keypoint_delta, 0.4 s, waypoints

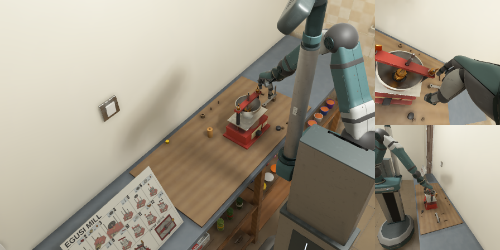R 268 1136 1313, -1 100 0, -40 0 92, 41, tips 16 8 124, 15 85 126, 6 43 74. Base. Camera 1378, -6 71 70, 100 8 0

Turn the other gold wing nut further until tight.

R502500497497500503500500495t500500500i500500500m500500500 B500500500
